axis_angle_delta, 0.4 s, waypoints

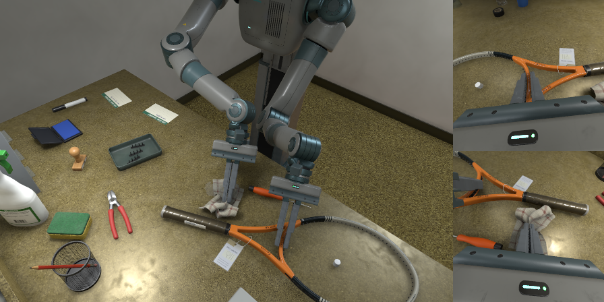R 699 277 18, 58 29 -76, 45 -89 1, 2. L 722 480 24, 69 27 -67, 36 -93 0, 11. Camera 1133 584 757, -57 -41 -71, -62 79 3

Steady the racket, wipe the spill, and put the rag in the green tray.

right position: 1.3 -15.1 -0.4; rotation: 0.22 0.84 0.49 0.5; gripper: 0.0
left position: 0.0 0.0 0.0; rotation: 0.99 0.10 0.12 0.3; gripper: 0.0
